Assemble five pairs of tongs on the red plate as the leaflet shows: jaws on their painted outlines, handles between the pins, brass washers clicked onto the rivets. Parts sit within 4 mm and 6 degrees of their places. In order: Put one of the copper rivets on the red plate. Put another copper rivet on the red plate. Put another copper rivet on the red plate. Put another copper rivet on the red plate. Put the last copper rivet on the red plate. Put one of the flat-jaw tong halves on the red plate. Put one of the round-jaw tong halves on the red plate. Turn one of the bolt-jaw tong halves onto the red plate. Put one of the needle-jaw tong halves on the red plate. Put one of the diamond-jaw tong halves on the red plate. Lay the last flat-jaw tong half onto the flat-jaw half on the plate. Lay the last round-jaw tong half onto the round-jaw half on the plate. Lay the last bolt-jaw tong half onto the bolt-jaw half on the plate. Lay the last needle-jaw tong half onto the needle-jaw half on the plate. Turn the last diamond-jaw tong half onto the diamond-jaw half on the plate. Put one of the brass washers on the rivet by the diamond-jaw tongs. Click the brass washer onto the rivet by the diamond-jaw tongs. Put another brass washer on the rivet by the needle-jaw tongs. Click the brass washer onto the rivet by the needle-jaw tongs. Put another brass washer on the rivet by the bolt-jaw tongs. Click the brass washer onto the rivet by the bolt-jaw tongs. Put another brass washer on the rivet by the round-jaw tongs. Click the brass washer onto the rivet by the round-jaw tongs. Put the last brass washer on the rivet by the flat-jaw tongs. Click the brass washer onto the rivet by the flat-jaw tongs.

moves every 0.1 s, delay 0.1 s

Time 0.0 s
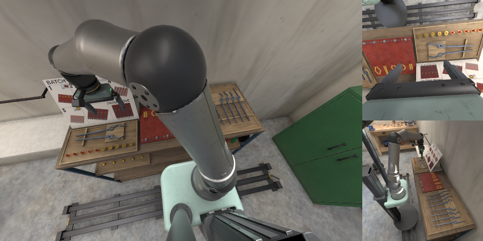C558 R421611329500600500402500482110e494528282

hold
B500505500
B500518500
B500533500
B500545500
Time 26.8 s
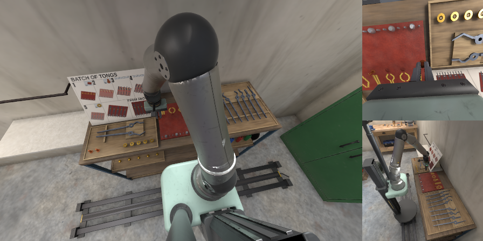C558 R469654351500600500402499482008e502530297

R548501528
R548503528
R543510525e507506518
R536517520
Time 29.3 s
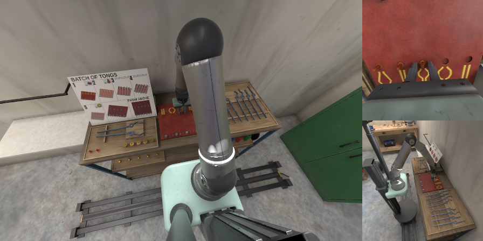C558 R501670369500600500402500482027e509538316

R498485499
R491475495
R481469490
R469476482
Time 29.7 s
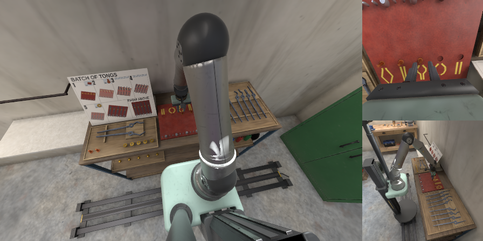C558 R498661367500600500402500482027e509534311

R458488477
R453496475
R453499475
R453500475
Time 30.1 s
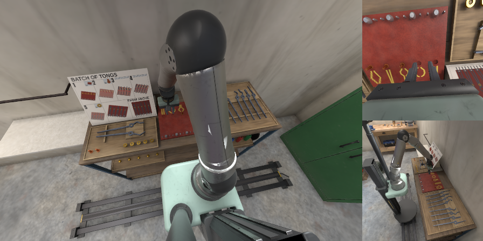C558 R480656357500600500402500482027e505531302

R453500475
R453500474
R453500474
R452500475
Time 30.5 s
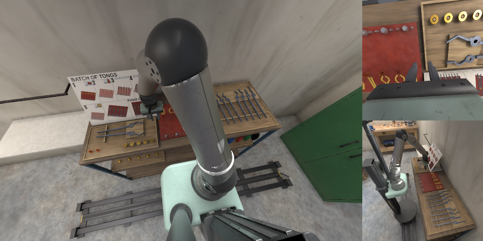C558 R459656346500600500402500482027e497531297

R453500475
R453500475
R453500474
R453500474
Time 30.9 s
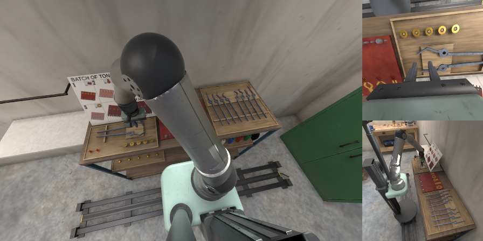C558 R438656335500600500402500482027e488534293

R453500475
R453500475
R453500474
R453500474
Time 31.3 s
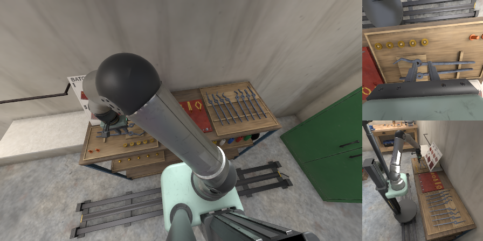C558 R416656323500600500402500482027e478539288

R453501475e474517486
R453501475e473519486
R453502474e475521489
R457507477
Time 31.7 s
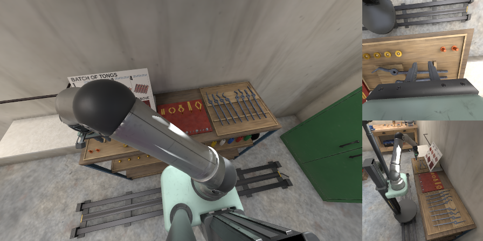C558 R395656312500600500402500482027e466547283

R463512480
R476514487
R489513494
R496507498
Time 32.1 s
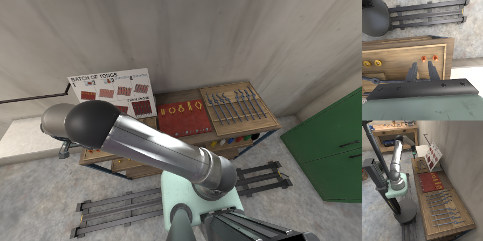C558 R382661305500600500402500482027e457557280

R499502500
hold
hold
hold
hold
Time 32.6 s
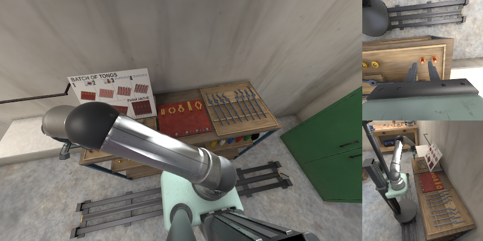C558 R381662304500600500402500482027e456558280

R500506500
R500511499
R500513499
R500511500
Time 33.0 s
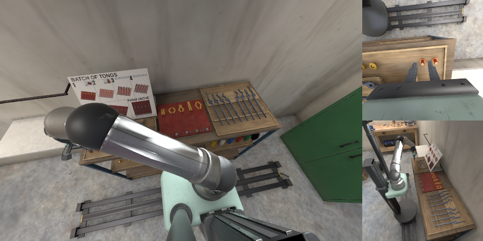C558 R381666304500600500402500482027e455559280

R500508500
R501505500
hold
hold
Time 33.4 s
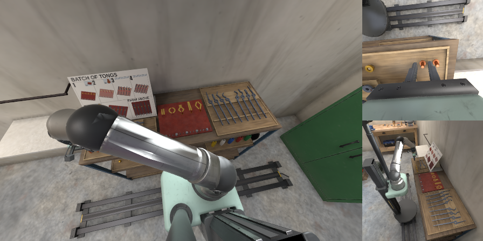C558 R381669304500600500402500482027e454561281

R499500500500500500472
hold
hold
hold
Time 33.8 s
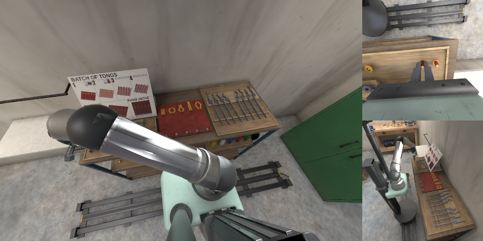C558 R381669304500600500402500482008e453561281

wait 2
R500493500
R502485501
R508474505
R517467510
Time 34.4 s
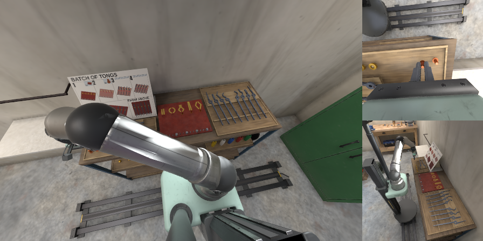C558 R382664305500600500402500482008e455559280

R529473518
R540485524
R544494527
R545498527
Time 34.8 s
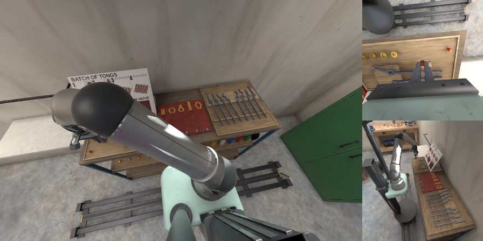C558 R399654315499600500402499482008e468546284

R546500527
R546500527
R546500527
R546500527
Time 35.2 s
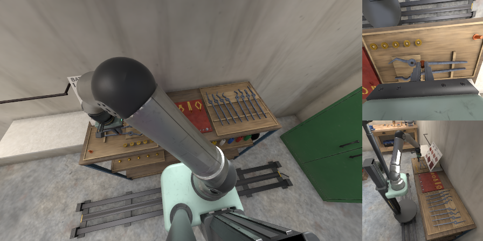C558 R419654327499600500402499482008e479539289

R545500527
R545500527
R546500527
R546500527
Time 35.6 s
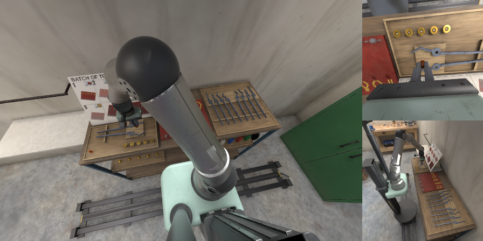C558 R437654337500600500402500482008e486535292

R545499527
R545500527
R545500528
R546500527
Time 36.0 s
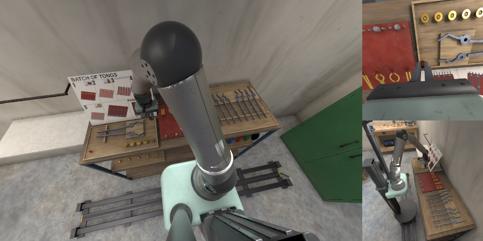C558 R458654349500600500402499482008e495532297

R546501527
R545503527
R540510524
R534517520
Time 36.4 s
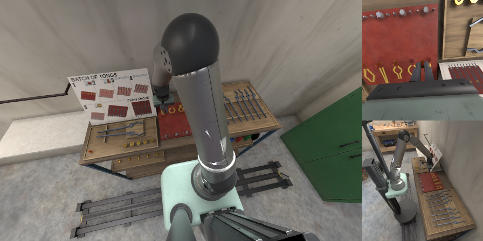C558 R478655361500600500402500482008e503532302

R520518513
R508515505
R502508501
hold
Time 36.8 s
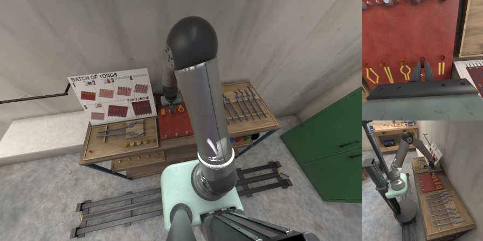C558 R485663366500600500402500482008e504535310

R500500500
hold
R500501500
R500506499
R500511499
R500513500
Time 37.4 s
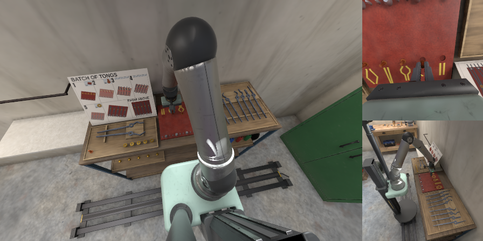C558 R485664366500600500402500482008e504536311

R500511500e493506505
R500508500
R500505499
R500503500
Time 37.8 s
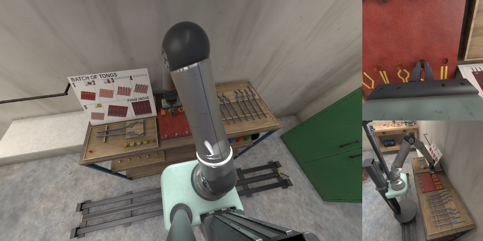C558 R485669365500600500402500482008e501538313

hold
hold
hold
R500500500500500500519
hold
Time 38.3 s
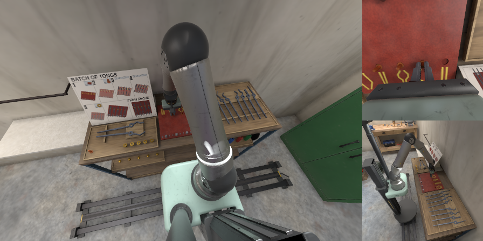C558 R485669365500600500402500482008e501538314

hold
hold
R500496500
R500489500
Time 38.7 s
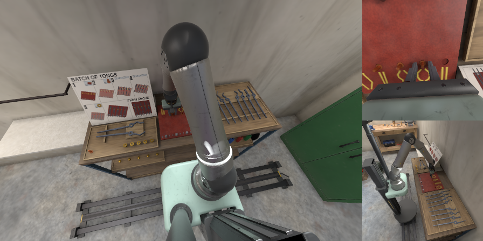C558 R485669365500600500402500482027e501538314

R494479497
R485470491
R472472484
R461484478
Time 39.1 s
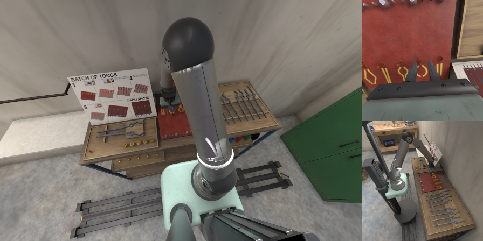C558 R482661364500600500402500482027e502534307

R453494475
R451498473
R451500473
R452500473
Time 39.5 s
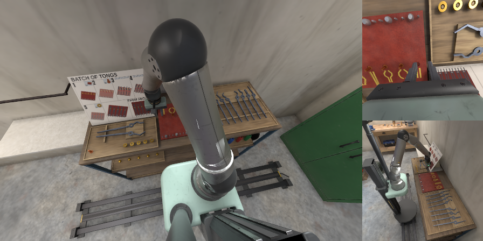C558 R463656353500600500402500482027e496533299

R452500473
R452500472
R451500473
R451500473
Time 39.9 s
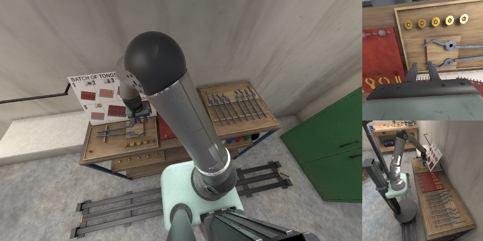C558 R441656341500600500402500482027e487535294

R452501473
R452500473
R452500473
R452500473
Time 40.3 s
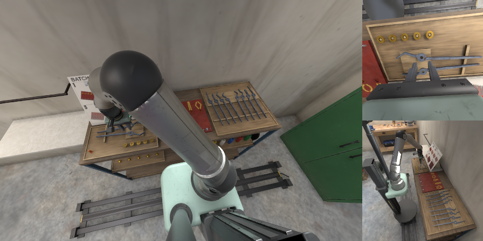C558 R417656327500600500402500482027e475542289

R452500473
R451500473
R451501473
R452501473
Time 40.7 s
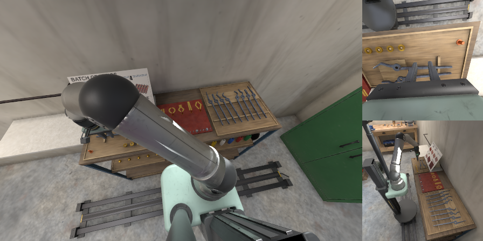C558 R398656317500600500402500482027e466548285

R454504474
R456509476
R466513482
R481514490
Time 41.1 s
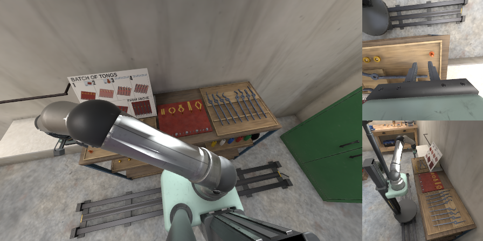C558 R377658306500600499402500482027e454560281

R493511496
hold
hold
hold
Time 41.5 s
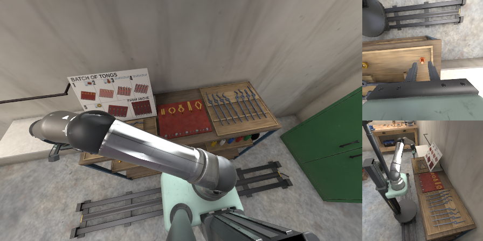C558 R372663303500600500402500482027e451565280

hold
hold
R501500501
hold
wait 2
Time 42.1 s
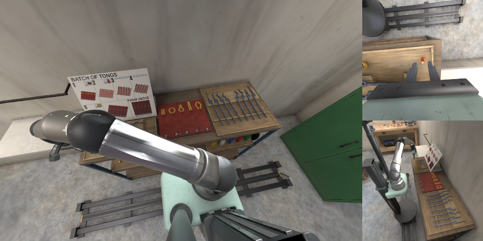C558 R372662303500600499402500482027e451565280

R500506499
R500511499
R500513499
R500511500
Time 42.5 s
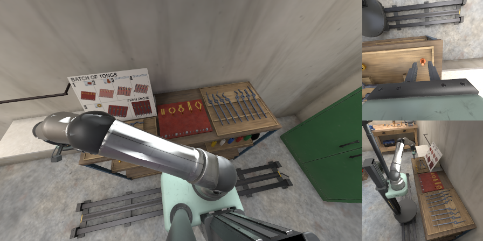C558 R372666303500600499402500482027e450566280

R500508500
R500505500
hold
hold
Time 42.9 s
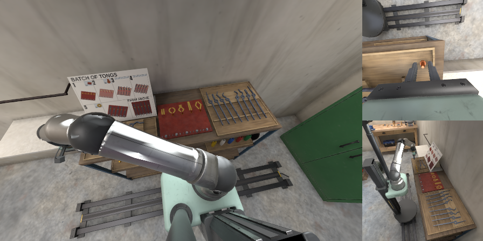C558 R372669303500600499402500482027e449568281

R500500501501500500472
hold
R500500500500500500500
hold
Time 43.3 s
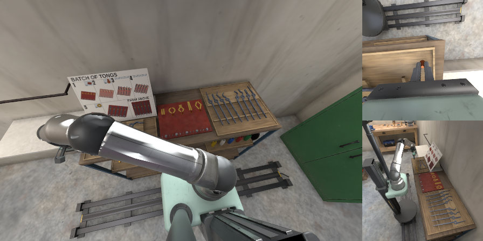C558 R372669303500600500402500482008e449568280

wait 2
R500492500
R501483501
R509473506
R519467512e518473499
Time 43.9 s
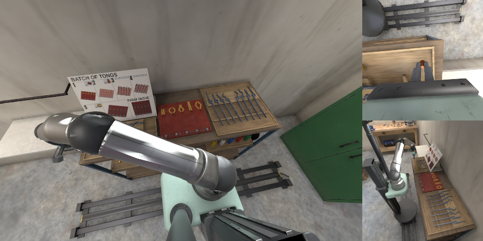C558 R372665303500600500402500482008e450566280

R532474520
R542487525
R547495529
R547498529
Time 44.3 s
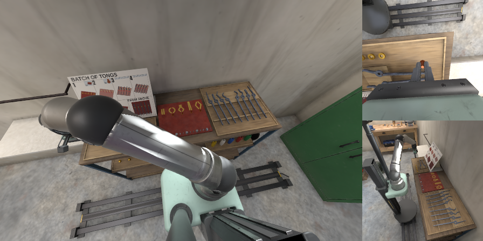C558 R386655311499600500402500482008e460553282

R546500529
R547500530
R547500529
R547500529
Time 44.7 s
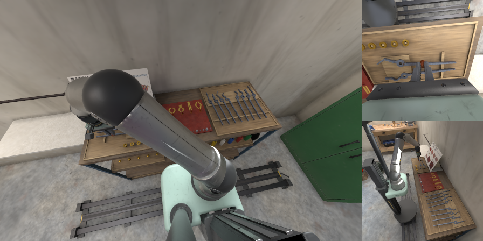C558 R407654324500600500402500482008e471544287

R547500529
R547500529
R547500529
R546500529
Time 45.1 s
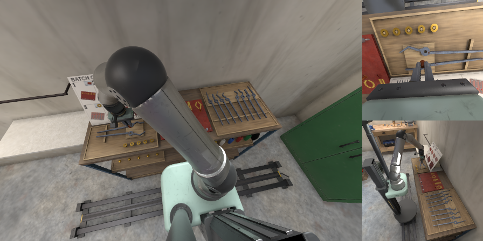C558 R428655337500600500402500482008e482538293

R546499530
R547499530
R548501529
R546503529
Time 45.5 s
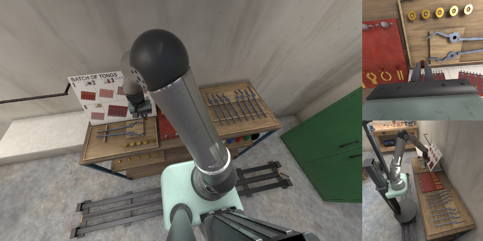C558 R451654352500600500402500482008e493534300

R542509527
R536516522
R522518513
R509516506
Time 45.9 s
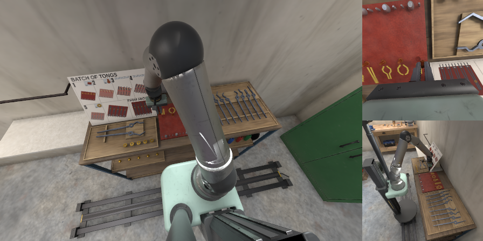C558 R467658361500600500402500482008e497535305

R502509502
hold
hold
R500500500
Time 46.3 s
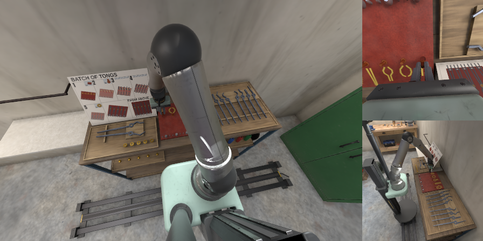C558 R470663363500600500402500482008e497537308

R500501500
R500506499
R499511499
R499513499
R500511500
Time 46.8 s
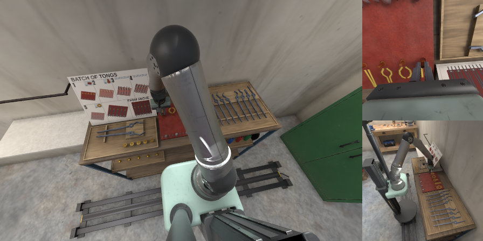C558 R470666363500600500402500482008e495539310

R501508500
R500505500
R499503500
hold
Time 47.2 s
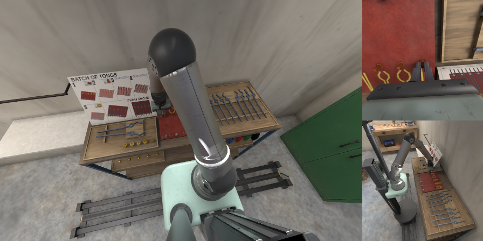C558 R470669363500600500402500482008e494540312

R500501500
hold
hold
R500500500499500500519
hold
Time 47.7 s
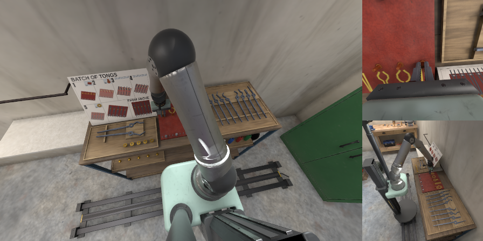C558 R470670363500600500402500482008e494540312

R500500500500500500500
hold
R500497500
R500490500
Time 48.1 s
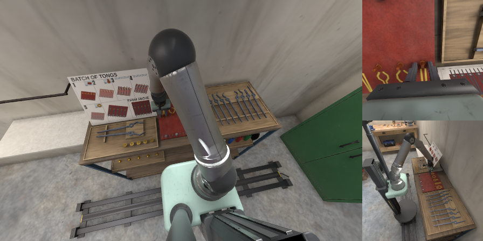C558 R470670363500600500402500482027e494540312

R506481501
R516472503
R529474506
R542484508500499500500e520489494
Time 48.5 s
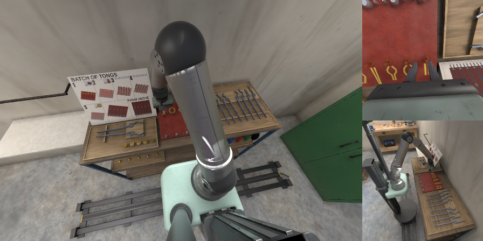C558 R474660364500600500402500482027e499536308

R549493509
R550498509
R551500510500499500500
R552501510
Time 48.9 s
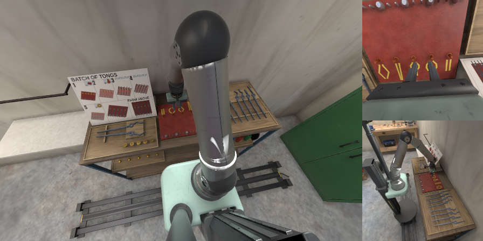C558 R499657368499600500402500480027e511532308

R552500510500499499500
R551500510
R551500510500499500500
R552500510500499500500
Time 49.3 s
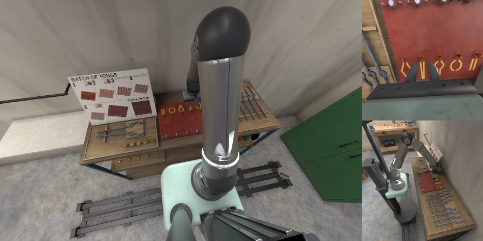C558 R519657372500600500402500479027e518532310

R551500510
R551500509500499500500
R552500510
R551500510500499500500
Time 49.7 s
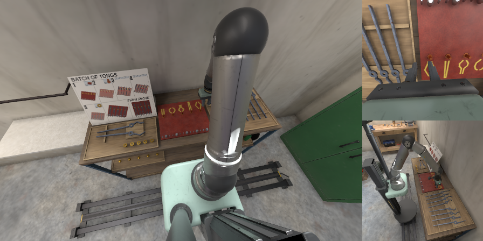C558 R542657376499600500403499478027e527533314

R549502510
R546505508500499499500
R536508506
R521509504
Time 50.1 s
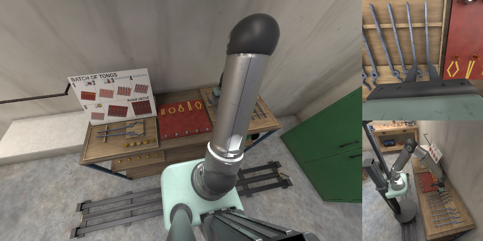C558 R563659380500600500403500476027e537537319

R510507503
hold
R500501500
hold
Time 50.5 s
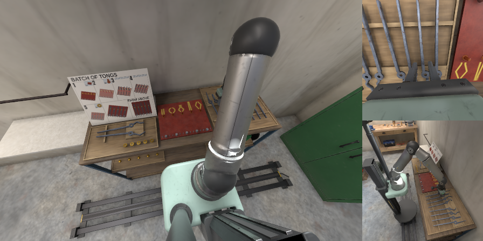C558 R567661381500600500403500476027e540539322

hold
R500506501
R500513502
R500516502
